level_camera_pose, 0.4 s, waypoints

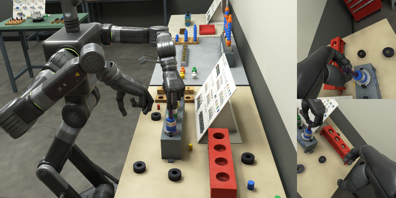R -76 491 867, 0 100 0, 98 0 21, 48, tips 15 15 124, 24 78 125, 6 79 126, -10 41 66, -21 39 60. L 46 608 1102, -2 100 -2, -20 2 98, 8, tips 15 -36 125, 24 -58 125, 5 -59 125, -10 -43 56, -22 -42 51. Base. Camera 832, -3 46 89, 100 7 0
R481623467500600500598500521048t500500500i500500500m500500500r500500500l500500500 L512652525498600498480502598008t500500500i500500500m500500500r500500500l500500500 B500500500

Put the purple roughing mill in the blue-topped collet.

Rl501500500 L512654525498600498480502598005t500501500i500501500m500501500
